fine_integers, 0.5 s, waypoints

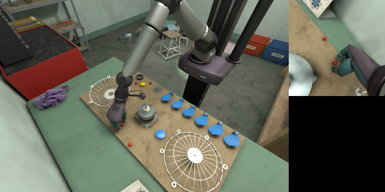R 657 -65 29, 0 0 -100, 94 34 0, 16, tips 15 25 124, 15 69 125, 6 44 74, -10 40 66, -21 39 60. Base. Camera 795 263 626, -45 -48 -76, -70 71 -3
65725,-6504,2903,-18058,-25695,-11,1636,1468,2495,12443,1522,6893,12541,625,4370,7397,-986,4007,6585,-2144,3921,5955,0,0,0

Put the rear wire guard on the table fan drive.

65727,-6503,2904,-17945,-25844,-47,200,1477,3415,12447,1527,5901,12569,613,4374,7339,-974,4058,6566,-2158,3939,5955,-45,-37,-6
